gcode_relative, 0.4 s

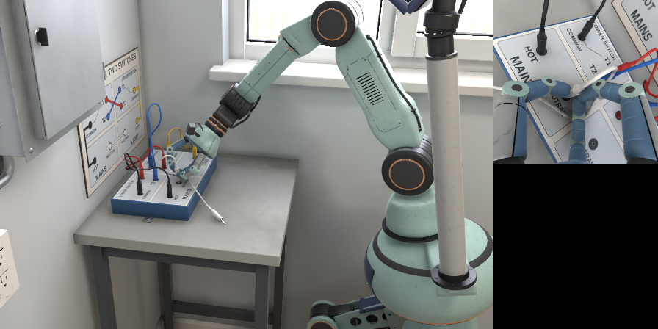R 550 -4 865, 56 47 -68, 61 -79 -4, 7, tips 0 -16 132, 8 7 130, -4 8 130. Base. Camera 167 1156 1465, 15 -89 -43, -99 -17 1

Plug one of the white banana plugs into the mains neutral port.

G91 G1 X-0.9 Y-0.1 Z0.5 A0.0 B0.0 C0.0 S0.0
M100 (middle) 2.0 0.9 0.0
